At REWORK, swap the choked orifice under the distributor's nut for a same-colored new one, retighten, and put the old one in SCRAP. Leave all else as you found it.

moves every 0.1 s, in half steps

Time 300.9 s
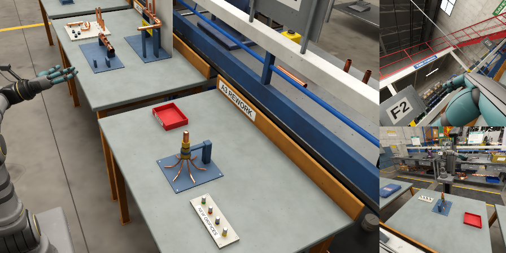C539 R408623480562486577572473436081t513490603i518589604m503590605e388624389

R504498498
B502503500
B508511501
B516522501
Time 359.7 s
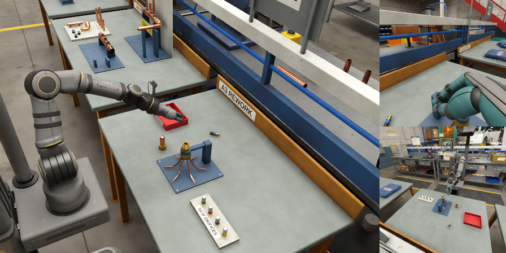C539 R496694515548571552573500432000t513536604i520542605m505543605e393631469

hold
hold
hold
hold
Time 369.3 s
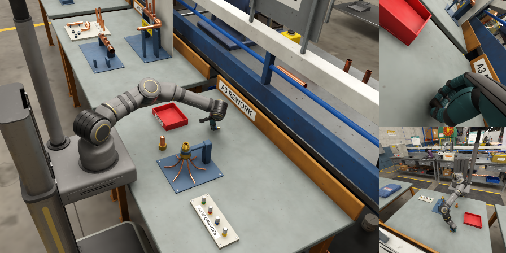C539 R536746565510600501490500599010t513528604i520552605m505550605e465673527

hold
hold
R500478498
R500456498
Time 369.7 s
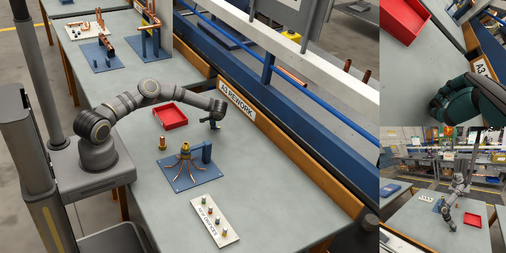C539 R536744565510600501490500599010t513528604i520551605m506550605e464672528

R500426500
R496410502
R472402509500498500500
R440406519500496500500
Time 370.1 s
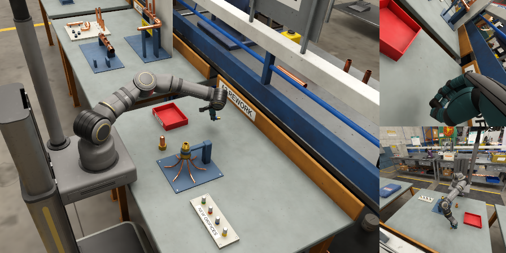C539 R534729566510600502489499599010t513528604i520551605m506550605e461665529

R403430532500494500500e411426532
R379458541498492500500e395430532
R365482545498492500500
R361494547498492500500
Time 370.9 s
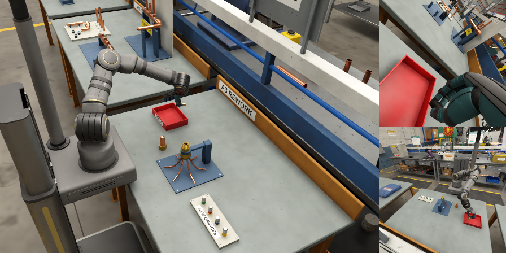C539 R492724580510599502479500598010t513528604i520551605m506550605e427647536

R428516523500492502500
R448514517500494500500
R472508509
hold
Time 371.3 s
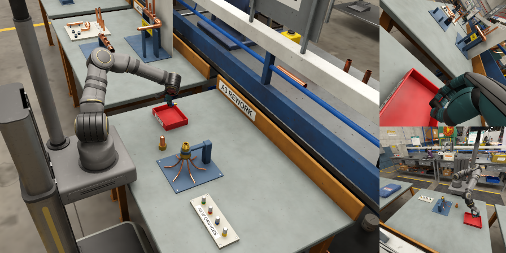C539 R483726583510599503476500597010t513528604i520551605m506550605e420646536

hold
hold
hold
R500516498
R500534496
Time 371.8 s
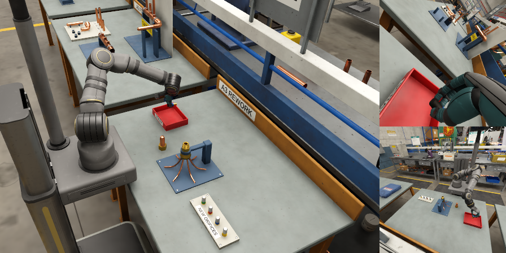C539 R483727583510599503476500597010t513528604i520551605m506550605e420646536

R500550494
R502554494
R502550496e514520510
R502544498
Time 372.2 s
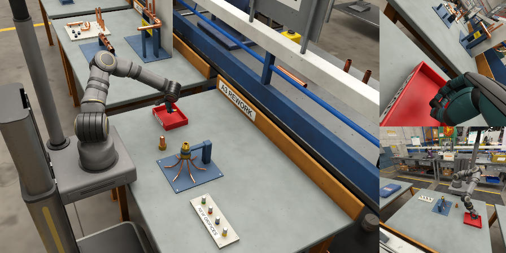C539 R483735583510599503476500597010t513528604i520551605m506550605e422651538

R502538498
R500536498
R500534498
R502530498t500512496i499495498m499494497
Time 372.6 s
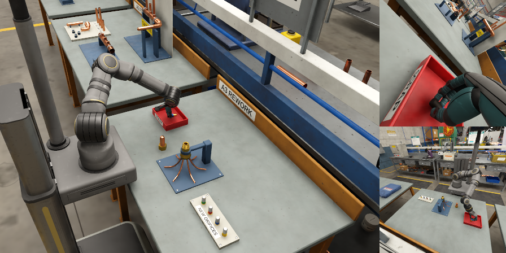C539 R483743583510599503476500597010t513528604i520551605m506550605e424654539

R502520498t500504499i500498499m500498499
Rt500499500i500501500m500501500
Rt500499500i500501500m500501500
Rt500498500i500502500m500502500
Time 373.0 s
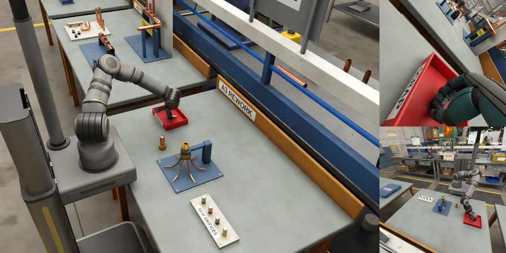C539 R483745582510599503476500597014t513526604i520553605m506552606e424655540

Rt500498500i500503500m500502500
Rt500494500i500506500m500507500
Rt500493500i500507501m500508500
Rt500494500
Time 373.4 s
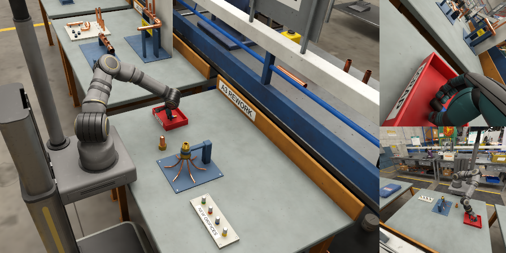C539 R483745582510599503476500597027t513520605i521559605m506559606e424655540

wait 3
Rm499500500
hold
hold
R500478500
R500456500
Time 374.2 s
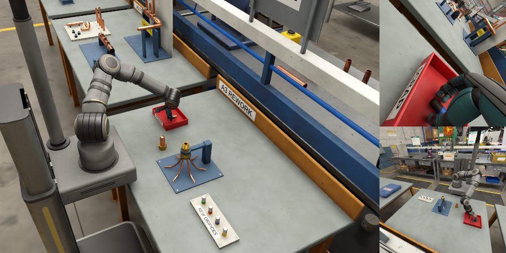C539 R483744583510599503476500597030t512518604i521561606m505561606e424655540

R500426498502504500500
R500410496504514500500
R502394494512540500500
R504388492522566500500
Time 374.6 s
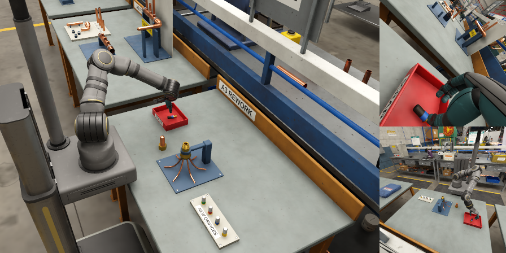C539 R483730583511599504484497599030t513518604i521561606m505561606e419646536

R504386490530586499500
R504390488532594499500
R502396488530594499500
R502402488528588499500
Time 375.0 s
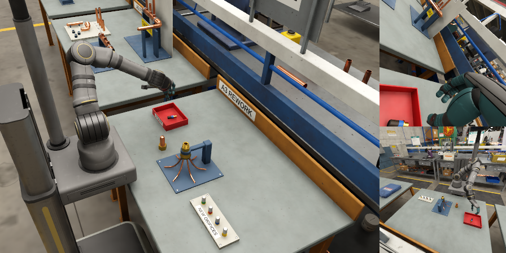C539 R483710581516597515536480591030t513518604i521561606m505561606e405633523

R502412490526578497500
R504424492522568498500
R504442496518552498500
R504456496512538498500
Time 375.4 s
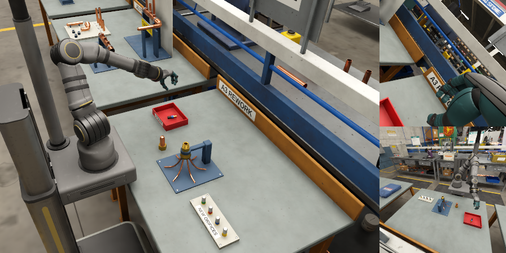C539 R484697580525595520570468564030t513518604i520561606m505561606e401625509

R504474498508522498500
hold
R502496500
hold
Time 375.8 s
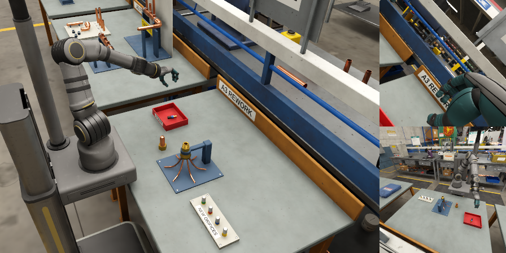C539 R484693580528594521575465556030t513518604i521561606m505561606e405621504

hold
B499499500
B493494500
B482486499
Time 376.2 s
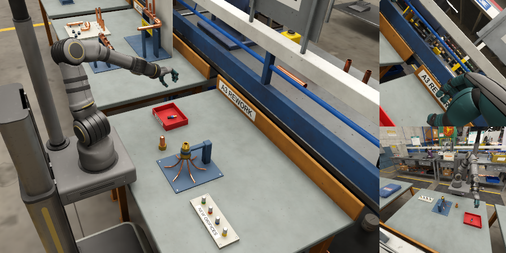C539 R483694579527594521575466556030t513518604i520561606m505561606e404621503

B470476499
B460468499
B455463499
B454463498
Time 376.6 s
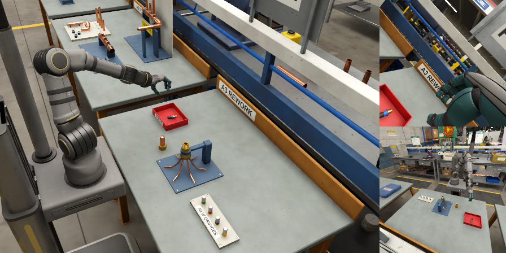C539 R475693559528594521575465556030t513518604i521561606m505561606e397621486

B459466498
B467473499
B479483500
hold
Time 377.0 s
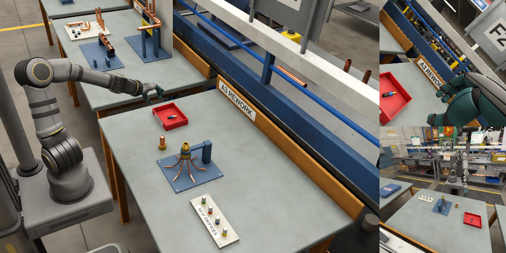C539 R469693544528594521576465556030t513518604i521561606m505561606e390621470

hold
hold
hold
hold
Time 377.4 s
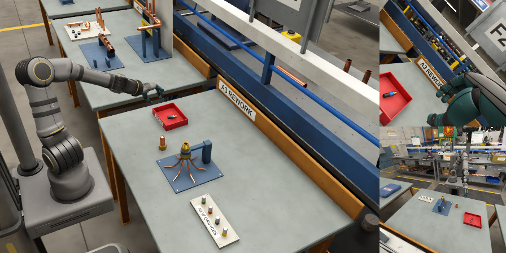C539 R469693545528594521575465556030t513518604i521561606m505561606e389621470

hold
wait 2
R508492498502502500500
R520476494506504500500
R538452485512508500500
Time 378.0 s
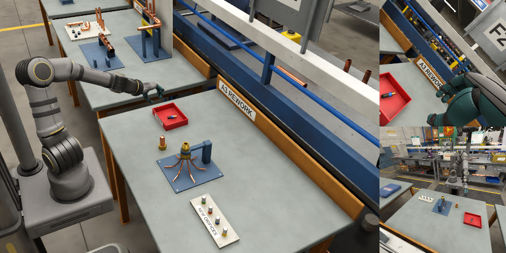C539 R470692545528594521576465555030t513518604i521561606m505561606e390621469

R559432475518512500500
R581416460522516500500e531480461
R603410442524522502500e539480455
R620410417526526503500e551478447
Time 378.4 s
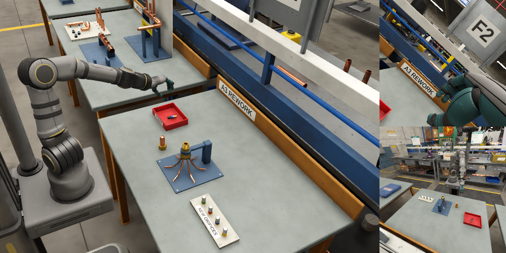C539 R482679539530591530580459543030t513518604i521561606m505561606e396617462

R638424391526532505500
R649448363524536510500
R657482339518540514500
R654522319514544520500
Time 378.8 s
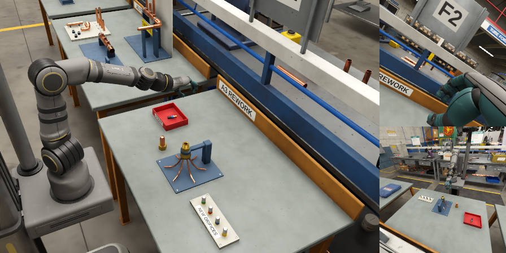C539 R507669518532587536589459520030t513518604i521561606m505561606e408615452

R648564301506546524500e595510446
R630600291501544528500e595520454
R604632290491542530500e593526464
R578650290485538532500e591532470
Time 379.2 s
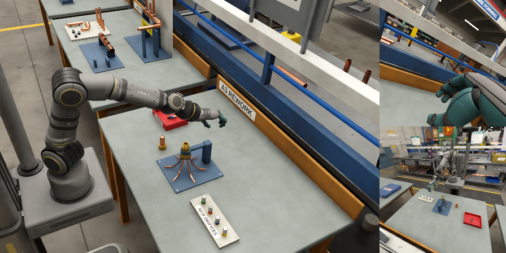C539 R530684483527591530596474495030t513518604i521561606m505561606e425617443

R550656297479536532500e586536478
R526652311477530530500e576538488
R506638330475526529500e566538495
R493618350475520527500e556536501
